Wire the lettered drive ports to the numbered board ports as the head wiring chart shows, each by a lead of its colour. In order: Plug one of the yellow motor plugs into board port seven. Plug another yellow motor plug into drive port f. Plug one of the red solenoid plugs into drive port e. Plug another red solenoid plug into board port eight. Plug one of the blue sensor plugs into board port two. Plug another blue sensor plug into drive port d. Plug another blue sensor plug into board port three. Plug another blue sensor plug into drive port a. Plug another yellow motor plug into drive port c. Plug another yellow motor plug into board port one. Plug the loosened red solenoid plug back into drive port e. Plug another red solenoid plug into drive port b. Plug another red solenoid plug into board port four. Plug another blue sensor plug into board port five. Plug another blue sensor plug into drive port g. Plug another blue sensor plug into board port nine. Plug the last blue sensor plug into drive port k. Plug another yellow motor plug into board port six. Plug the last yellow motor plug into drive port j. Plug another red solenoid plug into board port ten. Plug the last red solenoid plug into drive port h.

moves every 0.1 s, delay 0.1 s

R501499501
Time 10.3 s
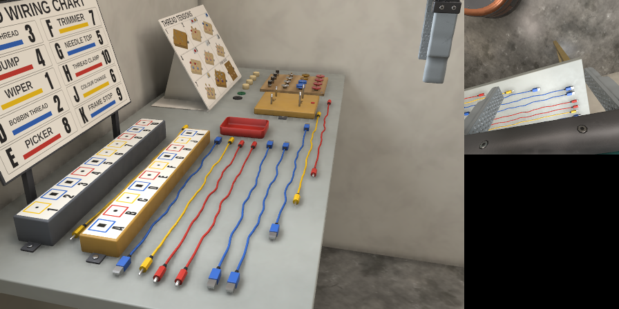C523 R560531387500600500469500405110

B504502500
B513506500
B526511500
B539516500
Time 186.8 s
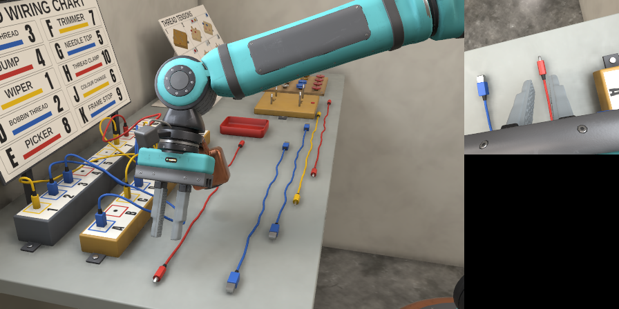C523 R476600396487587452403500525021

R497520484
R498521486
R498520490
R499516494
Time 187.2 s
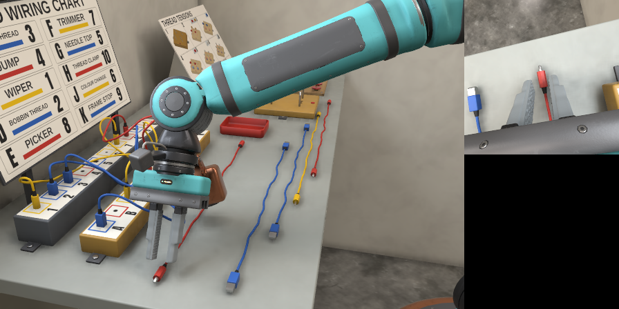C523 R475606392487587452403500525021

R500513497
hold
hold
R501501500500500500479
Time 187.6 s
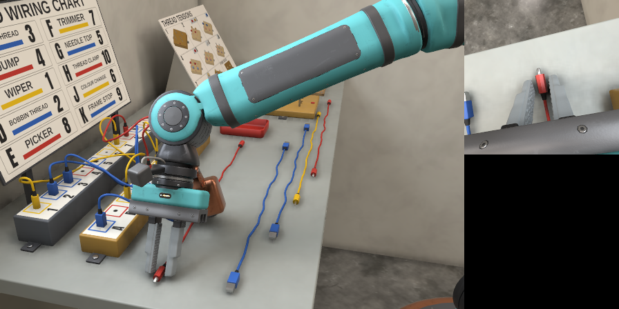C523 R474610391487587452403500525021

hold
hold
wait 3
R501491500
R502481501502499500500
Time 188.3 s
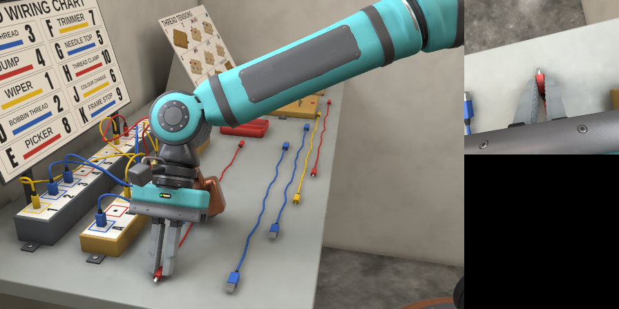C523 R474610391487587452403500525011

R504470505507493499500
R507465510514487498500
R508465516521480497500
R508468520526477498500
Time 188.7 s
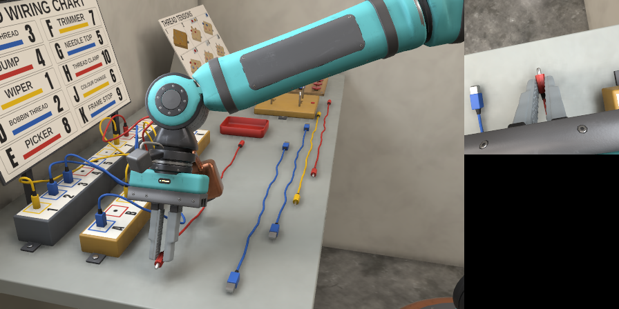C523 R475601393493591460401499516011

R506471522529474500500
R504474523531473502500
R502477524532473504500
R500480524531473507500
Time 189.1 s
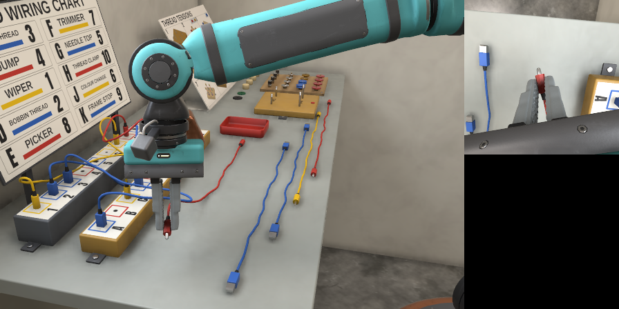C523 R477592400501600491401499486011

R498483524530472510500
R495485524529472512500
R492487523528472515500
R489489523527472517500
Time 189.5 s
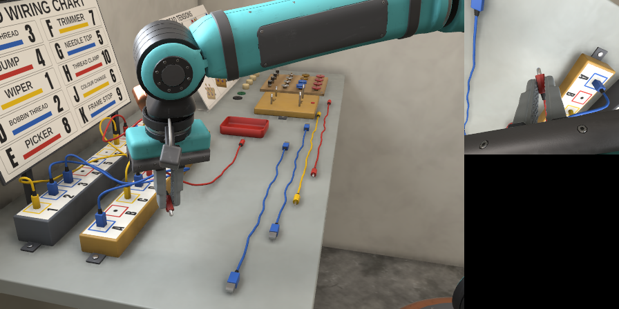C523 R476587408488596524411500455011

R486492522525471519500
R483495522523470520500
R479498521520470522500
R475501520518469524500
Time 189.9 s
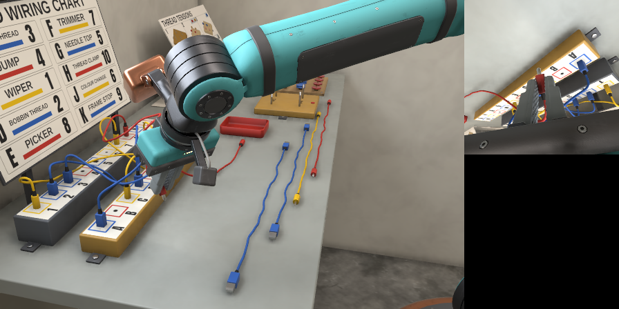C523 R471585415458581541430500428011

R470506519515469524500
R466511517512470523500
R465517514508474520500
R466522511505478516500
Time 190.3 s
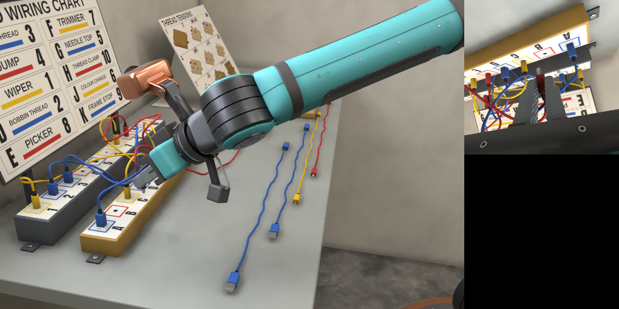C523 R460587422427559534458500409011

R472522508503485510500
R480520506
R489512503501496502500
hold
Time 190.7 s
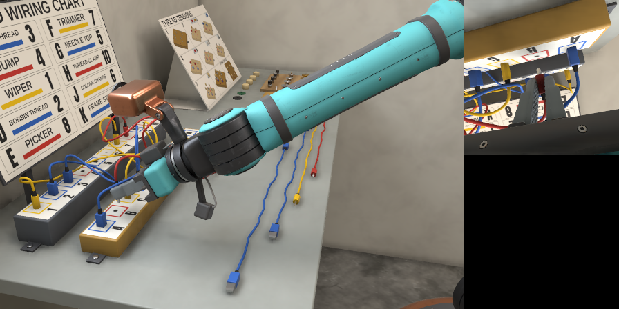C523 R451594424416549523473500404011

hold
hold
R501499501
hold
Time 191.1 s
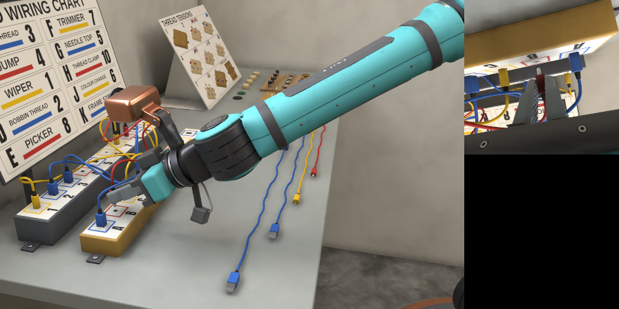C523 R450595424415548522475501403011

R501500501
R501502501
R501504501500500501500
R501505501
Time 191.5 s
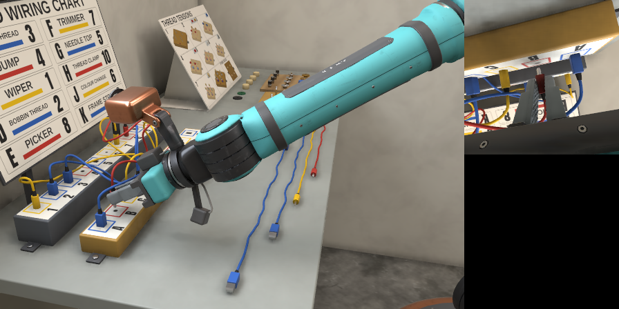C523 R450596425415548523475500403011

R501506500
R501506500
R501507500
R501508501
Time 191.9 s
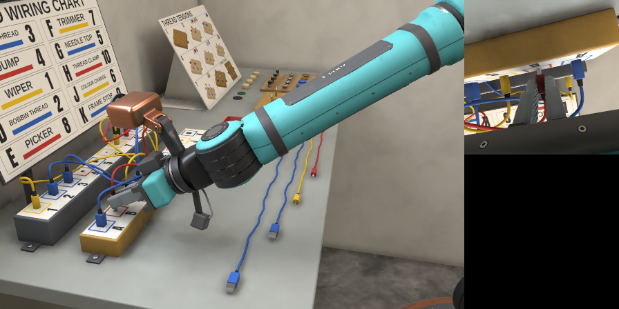C523 R450598425415547523474500403011

R501509501
R501510501
R501511501
hold
